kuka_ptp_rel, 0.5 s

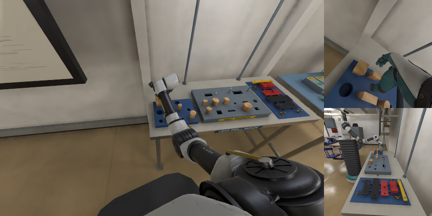R joints 36 4 73 -7 -73 16, 624 -293 94, 0 0 -100, 95 -30 0, 64, tips 15 8 124, 24 86 126, 7 86 126, -10 40 66, -21 39 60. Torso joints 448. Base. Head -23 49. Camera 65 -34 672, 61 -25 -75, -39 -92 0

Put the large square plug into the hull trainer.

PTP_REL {A1 2.57, A2 -4.01, A3 -7.09, A4 -3.65, A5 4.80, A6 1.38}
GRIP(64.1)
